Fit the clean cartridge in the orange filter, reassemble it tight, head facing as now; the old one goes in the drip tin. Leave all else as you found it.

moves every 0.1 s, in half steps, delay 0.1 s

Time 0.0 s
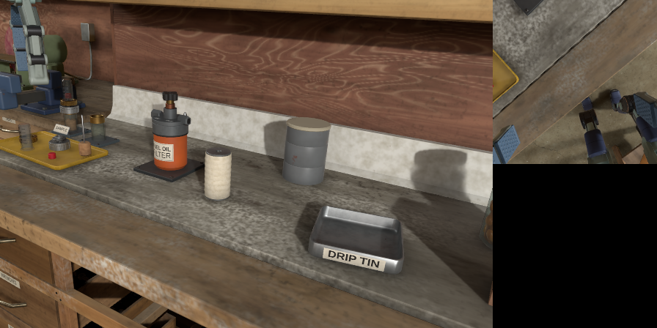C521 R416534420500600500557500418138e369422358

hold
B501498500
B504494500
B509488500
B513482500
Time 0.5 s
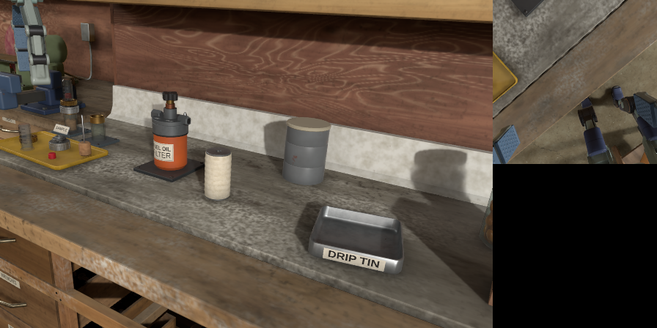C521 R417534420500600500557500418138e370422357

B517476500
B520472500
B522469500
B524467500
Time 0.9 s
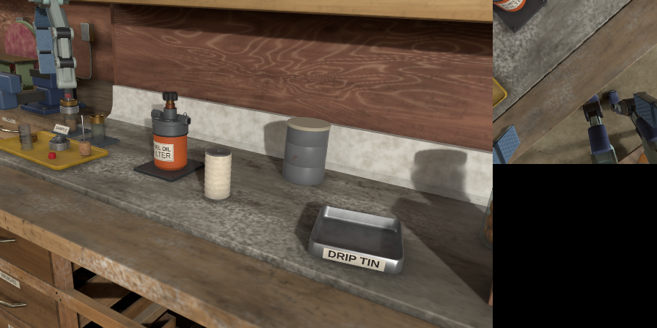C521 R430534415500600500557500418138e382422353

B525465500
B525465500
B524466500
B523468500
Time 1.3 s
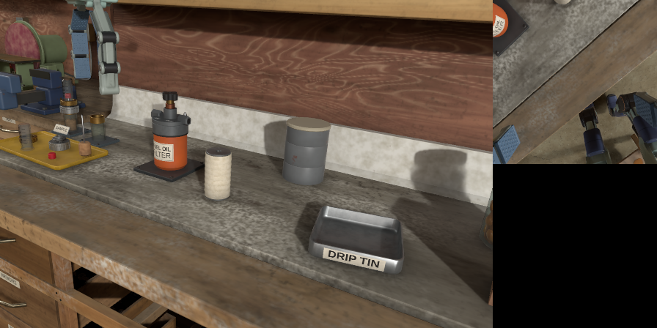C521 R448534408500600500557500418138e399422347

B521471500
B518476500
B514480500
B510485500
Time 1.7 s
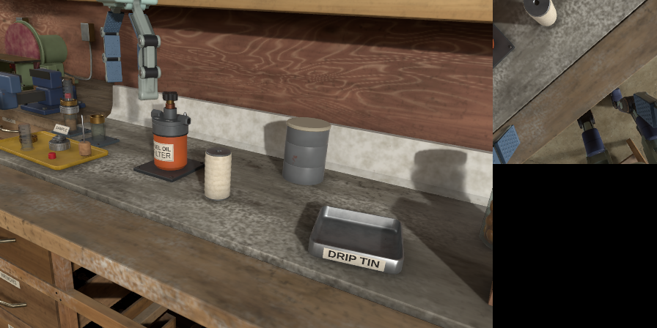C521 R462534403500600500557500418138e414422341

B506491500
hold
hold
hold
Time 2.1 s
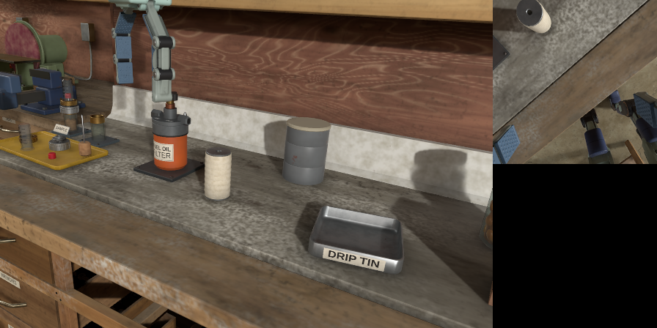C521 R466534402500600500557500418138e419422340

hold
hold
R497498523500492500500
R494494550500482500500
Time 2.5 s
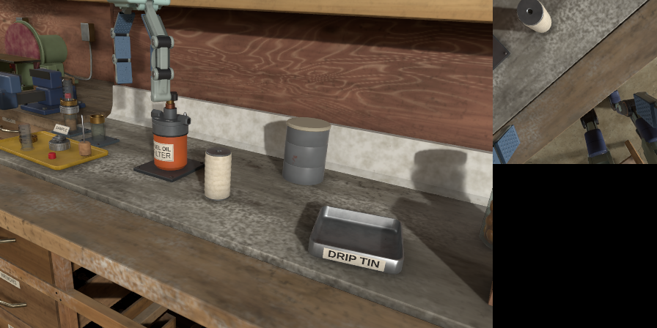C521 R465534402500600500557500418138e419422340

R491492573500474500500
R490490588500468500500
R490488594500464500500
R488488595500464500500
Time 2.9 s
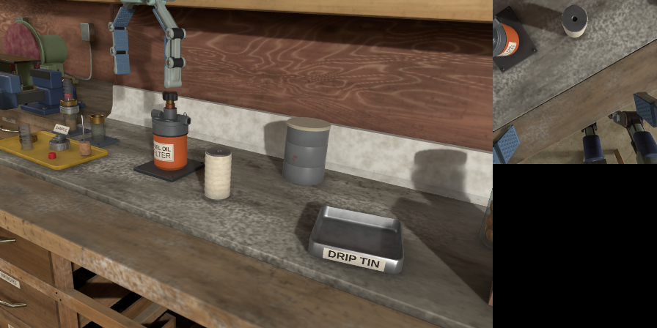C521 R463532419500600500573500432138e422425348

R490488594500466500500
R488488595502466500500
R490490594502466500500
R489490590502466500500
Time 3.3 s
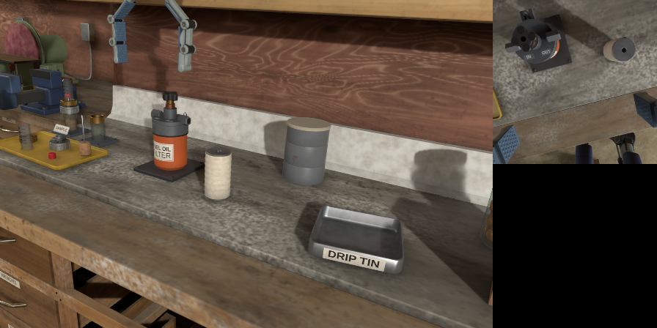C521 R461530437500600499587500451138e427432361

R492492577502472500500
R492494559502480500500
R497496531502488500500
hold
